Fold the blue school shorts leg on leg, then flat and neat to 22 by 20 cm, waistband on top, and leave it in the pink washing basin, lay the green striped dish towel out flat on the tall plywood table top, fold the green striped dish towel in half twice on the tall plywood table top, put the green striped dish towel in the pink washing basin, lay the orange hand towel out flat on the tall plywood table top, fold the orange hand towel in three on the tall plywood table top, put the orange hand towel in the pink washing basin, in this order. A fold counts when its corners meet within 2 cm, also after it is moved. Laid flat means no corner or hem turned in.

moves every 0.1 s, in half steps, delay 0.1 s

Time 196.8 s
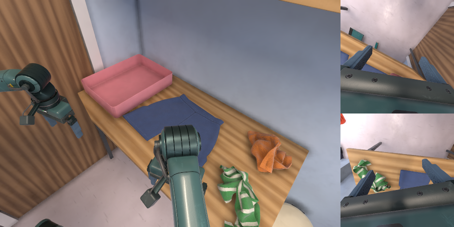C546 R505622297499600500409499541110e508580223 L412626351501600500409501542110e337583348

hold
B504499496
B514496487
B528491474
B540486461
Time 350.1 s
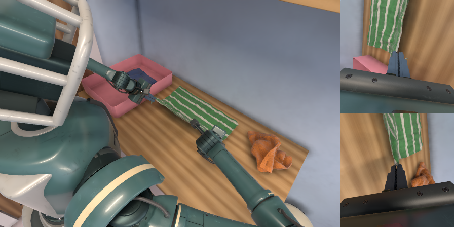C546 R547656358531576556554437555002e557599258 L482656422556576532445563445002e384597432

R474544473496500502500 L473544472495500504500
R476540474496500502500 L473540475495500504500
R477538477496500502500 L475536476
R480534479498502503500 L478532478499500502500
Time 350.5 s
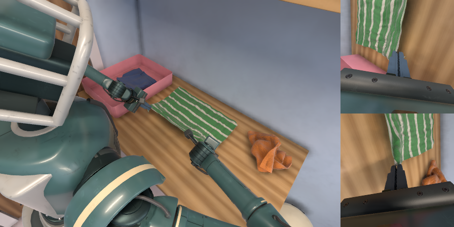C546 R542665352530578554555439557002e556602257 L476665416554579530444560443002e382601431

R484528481498500503500 L481530481498500503500
R484524484 L484526484
R487520487497500501500 L488520486
R490516489 L490516489499500502500
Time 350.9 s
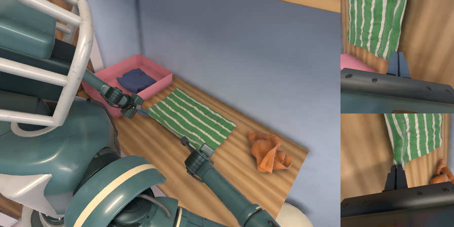C546 R538670349529579553556441558002e555604256 L473670413553580530443559443002e381603431

R492512493 L492512493
R496508495
L498502499
R500500500
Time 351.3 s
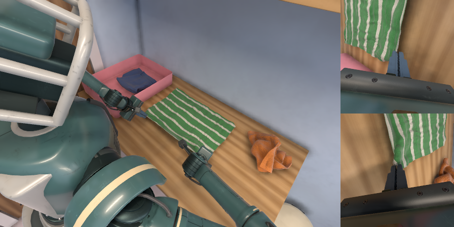C546 R537672348529580553556441558002e555605256 L472672412552580529443559443002e381604430

hold
hold
R496502495 L496502495
R489504491497502501500 L492506490499498502500
R485506486 L486508485501496503500
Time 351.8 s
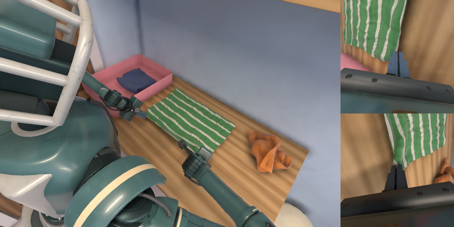C546 R536673347529580552557441558002e555605255 L471672411552580529443558442002e381605430

R481508484496502500500 L484510481500496504500e508502502
R481508481496504500500 L482508480500496504500
R481508484494504499500 L484506484501496505500
R483508485494502499500 L483508485501498505500
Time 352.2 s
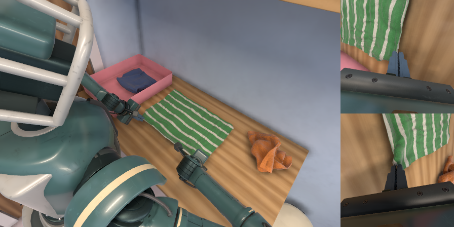C546 R532674343531581549558443558002e555607256 L468674407548582531443557441002e382606430

R486506489496502500500 L487506487500498504500
R492502493 L492502493501498503500
R497500498
L500500500
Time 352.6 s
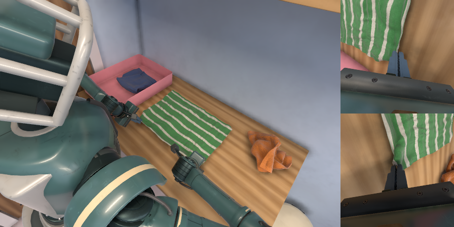C546 R530675342531582547558444559002e555608257 L466675405546582532442556441002e383607430

hold
hold
R500500500500500500510 L500500500500500500510
R500498500497500501509 L500498500500500500509
R499496497 L498496499499500502500
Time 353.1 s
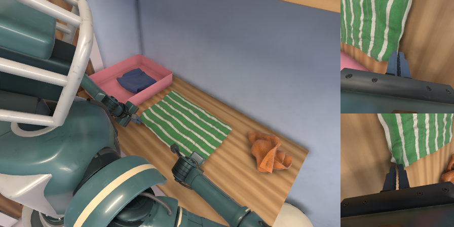C546 R530675342531583547558445559012e555608257 L466675405546582532442556441011e383607430

R498494496497500501506 L497494498499500502507
R497496493498502499500 L495494497501498503500
R497496493497502498505 L493496496501498503507
R493498491495502501500e504492509 L491498495499498506500
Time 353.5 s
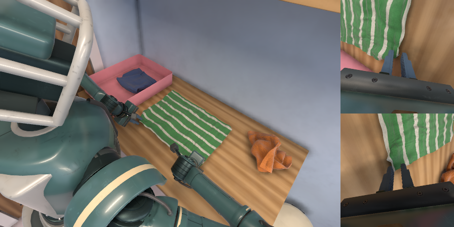C546 R530674341532584545559445560019e555608258 L465674405545583533442555440019e383606431

R492500490493502503500 L488500493498498508500
R492502486492502502500 L486500492498498508500
R490500482490502501503 L482500491498498508503
R490500485492502502500 L481500493497498510500
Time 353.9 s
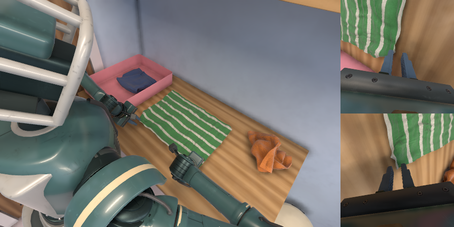C546 R528674338531586540560450562022e556607259 L462674403539586532439550438022e383606431

R492500486491502504504 L483500494497498510504
R494494487488502504500 L487494495496498511500
R496486488487502506504 L489486496493498512504
R496476491487502506500 L489476498493498512500
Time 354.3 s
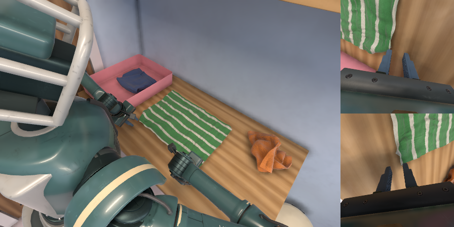C546 R526672335529590532563457565030e556605260 L459672402532590529437543436030e384604431

R501470491487502506504 L493470500493498512504
R502466497488502509500 L496466502492498514500
R505462499487500511504 L500462504490498513504
R508456502489500510500 L503456507489500510500
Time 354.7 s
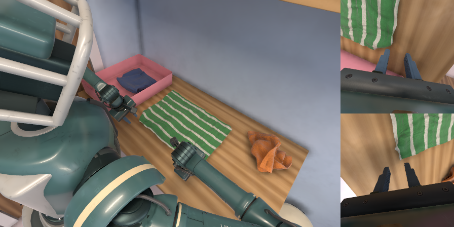C546 R527665334523594523566467568038e557601261 L457665402523594524434533433038e384599432

R509454505489500510500 L505454510489500510500
R507460504490500508500 L507460509490500508500e506472501
R506470506494500506500 L506470506494500506500e505476503
L502484504
